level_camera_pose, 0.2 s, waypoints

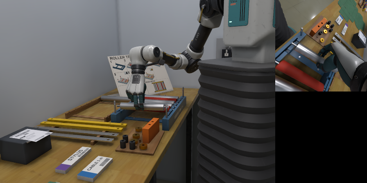R 6 296 1016, 8 96 28, -27 29 -92, 25, tips 15 27 124, 24 67 125, 6 68 125, -10 43 56, -22 42 51. Base. Camera 380, -1 22 97, 100 4 0
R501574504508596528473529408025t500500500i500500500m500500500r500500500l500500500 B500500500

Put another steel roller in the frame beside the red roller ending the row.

R501574504508596528473529408010t503532487i497482494m499484494l501499501 B499501477
